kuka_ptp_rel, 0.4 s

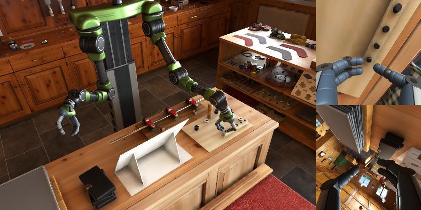R joints 50 -10 136 1 -38 -145, 434 -556 1146, 77 -32 -55, -9 80 -60, 41, tips 0 -30 145, 12 29 147, -12 29 147. L joints 4 36 58 -13 -56 -160, 744 285 916, 0 0 -100, 94 35 0, 20, tips 0 19 129, 12 -18 131, -12 -18 130. Torso joints 690. Base. Camera 1503 -664 1967, -69 43 -58, 56 83 -6

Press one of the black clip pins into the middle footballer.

L: PTP_REL {A1 0.09, A2 -0.07, A3 -1.21, A4 -0.14, A5 1.27, A6 0.25}
L: GRIP(19.7)
